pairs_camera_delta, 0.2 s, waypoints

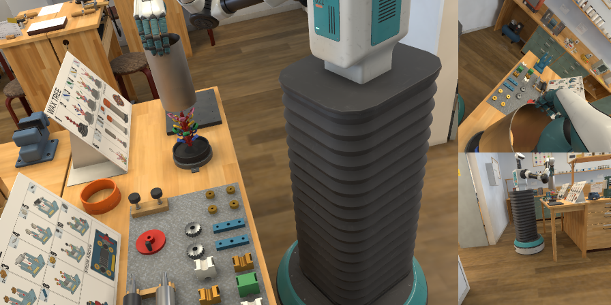R -167 -286 1115, 13 79 60, 14 59 -80, 93, tips 15 -9 124, 21 98 125, 4 99 125, -13 96 122, -28 90 109. Base. Camera 1657, -16 -78 -60

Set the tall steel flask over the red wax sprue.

position x=+4 y=+10 z=+9 rotation rx=-0.2 ry=-0.4 rz=+0.6 grip=-15 thumb thumb_x=-1 thumb_y=+46 thumb_z=+1 index index_x=-2 index_y=-28 index_z=+0 middle middle_x=+1 middle_y=-18 middle_z=-1 ring ring_x=+1 ring_y=-6 ring_z=+1 little little_x=+0 little_y=+1 little_z=+0 | base forward=+0 left=+0 turn_left=+0.0
